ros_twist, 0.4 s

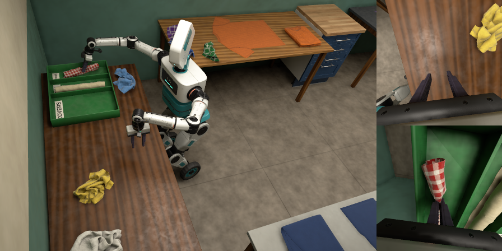R 534 -644 42, 33 -8 -94, 23 97 0, 5. L 522 292 154, 1 0 -100, 97 -26 0, 50. Base. Camera 1013 1286 1606, -44 -51 -74, -84 54 12

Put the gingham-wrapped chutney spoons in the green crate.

right_twist: {linear: {x: 0.000, y: -0.002, z: -0.008}, angular: {x: 0.00, y: 0.00, z: 0.00}}
right_gripper: {position: 0.000}
left_twist: {linear: {x: 0.000, y: 0.000, z: 0.000}, angular: {x: 0.00, y: 0.00, z: 0.00}}
left_gripper: {position: 0.050}
cmd_vel: {linear: {x: 0.000, y: 0.000}, angular: {z: 0.000}}
